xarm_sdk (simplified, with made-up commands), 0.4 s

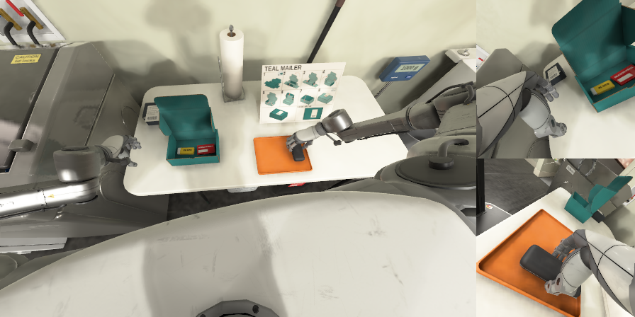R 452 -410 775, 1 2 -100, 18 98 2, 51, tips 13 15 134, 25 81 135, 7 82 136, -11 83 131. L 488 315 947, 7 0 -100, -100 5 -7, 59, tips 12 -13 134, 25 -88 135, 7 -89 135, -11 -89 131. Base. Head -13 64. Camera 115 -15 1505, 43 -10 -90, -23 -97 0
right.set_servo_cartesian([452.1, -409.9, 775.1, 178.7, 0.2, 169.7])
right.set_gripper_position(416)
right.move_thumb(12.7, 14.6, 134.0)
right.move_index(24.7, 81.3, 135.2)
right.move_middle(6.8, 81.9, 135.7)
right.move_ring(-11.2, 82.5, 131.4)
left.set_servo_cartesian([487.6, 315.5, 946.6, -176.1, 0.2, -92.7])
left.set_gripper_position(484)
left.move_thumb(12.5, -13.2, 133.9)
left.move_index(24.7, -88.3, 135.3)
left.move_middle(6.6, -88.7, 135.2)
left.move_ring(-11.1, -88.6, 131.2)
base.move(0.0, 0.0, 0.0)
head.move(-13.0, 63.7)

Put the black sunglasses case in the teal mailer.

right.set_servo_cartesian([453.1, -395.9, 837.6, 178.3, 0.0, 166.6])
right.set_gripper_position(296)
right.move_thumb(13.7, 36.6, 130.0)
right.move_index(23.8, 69.9, 133.3)
right.move_middle(6.6, 74.5, 134.3)
right.move_ring(-11.1, 79.3, 130.9)
left.set_servo_cartesian([487.4, 315.6, 946.7, -176.1, 0.1, -92.7])
left.move_thumb(12.7, -13.8, 133.9)
left.move_index(24.7, -88.4, 135.3)
left.move_middle(6.6, -89.4, 135.2)
left.move_ring(-11.1, -88.7, 131.2)
